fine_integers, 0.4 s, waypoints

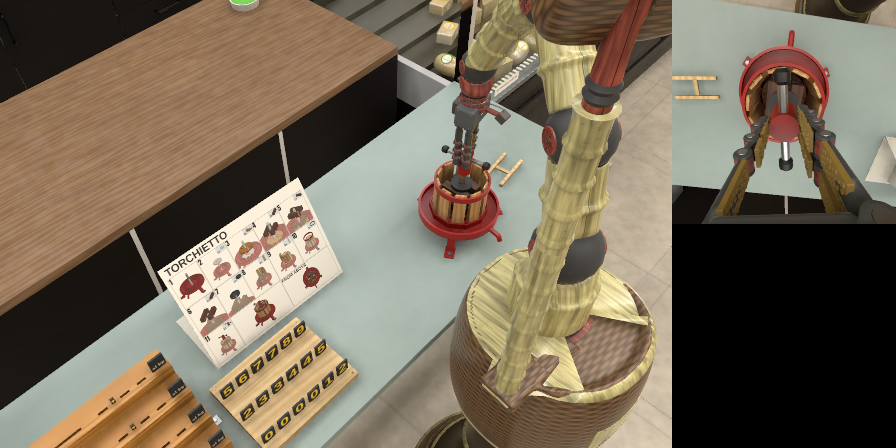R 471 -245 266, 0 0 -100, -25 97 0, 34. Base. Camera -272 726 1415, 52 -38 -76, -64 -77 -5
47109,-24460,26580,-3959,31148,5,3449,0,0,0

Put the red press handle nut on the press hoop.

47163,-24382,25275,-3956,31147,17,2499,14,39,1
